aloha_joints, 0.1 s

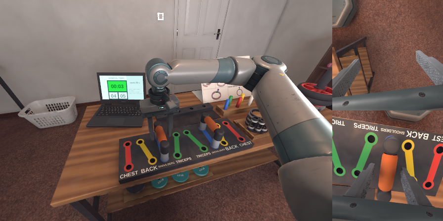R joints 101 31 -88 118 102 -93 87, 496 -99 111, 0 -1 -100, -1 100 -1, 60. L joints 12 111 2 108 114 -97 17, 401 571 223, 0 0 -100, 0 100 0, 128. Torso joints 500. Base. Head -15 36. Camera 138 -22 501, 78 -22 -59, -27 -96 0
[0.203, 1.933, 0.034, 1.878, 1.987, -1.687, 0.301, 1.00, 1.759, 0.544, -1.529, 2.066, 1.774, -1.621, 1.521, 0.47, 0.500, 0.000, 0.000, 0.000, -0.270, 0.631]

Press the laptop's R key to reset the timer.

[0.204, 1.932, 0.033, 1.878, 1.986, -1.687, 0.301, 1.00, 1.775, 0.544, -1.516, 2.059, 1.795, -1.630, 1.521, 0.47, 0.501, 0.000, 0.000, 0.000, -0.269, 0.631]
